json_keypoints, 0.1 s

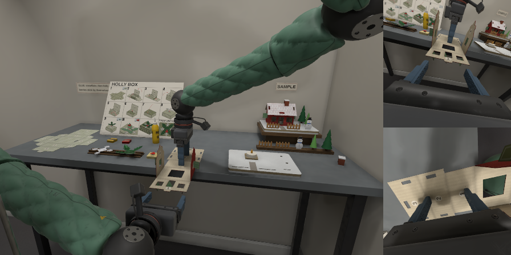R 657 -248 13, 0 0 -100, -100 -1 0, 80. L 430 -249 -10, 99 1 -15, 1 -100 0, 87. Base. Camera -32 -415 334, 94 19 -28, 20 -98 0
{"right": {"points": [657.1, -247.8, 133.3, 707.3, -247.6, 13.3, 607.1, -248.5, 13.3]}, "left": {"points": [310.9, -250.8, 7.7, 430.2, -302.9, -10.1, 428.9, -196.0, -10.5]}, "base": [0.0, 0.0, 0.000]}

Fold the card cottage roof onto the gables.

{"right": {"points": [656.6, -248.2, 125.9, 707.0, -247.8, 6.0, 606.7, -248.8, 5.8]}, "left": {"points": [301.0, -256.3, 40.1, 417.9, -308.3, 10.3, 416.7, -201.4, 10.7]}, "base": [-0.1, 0.0, 0.000]}
